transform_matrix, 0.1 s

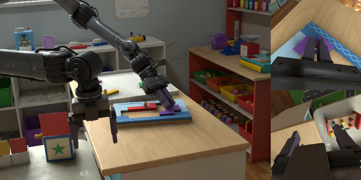R 590 -155 96, 1 4 -100, -83 -56 -3, 94. L 637 277 53, 71 -37 -59, -46 -89 0, 14. Base. Camera 1104 -900 522, -43 85 -31, 90 44 -5
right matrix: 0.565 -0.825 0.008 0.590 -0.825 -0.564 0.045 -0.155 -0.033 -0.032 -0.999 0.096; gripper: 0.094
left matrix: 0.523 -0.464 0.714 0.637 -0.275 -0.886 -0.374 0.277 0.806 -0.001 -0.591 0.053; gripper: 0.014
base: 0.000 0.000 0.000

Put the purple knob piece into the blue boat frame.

right matrix: 0.565 -0.825 0.008 0.590 -0.824 -0.564 0.045 -0.155 -0.033 -0.032 -0.999 0.096
left matrix: 0.523 -0.464 0.715 0.638 -0.276 -0.886 -0.374 0.278 0.807 -0.002 -0.591 0.052; gripper: 0.000
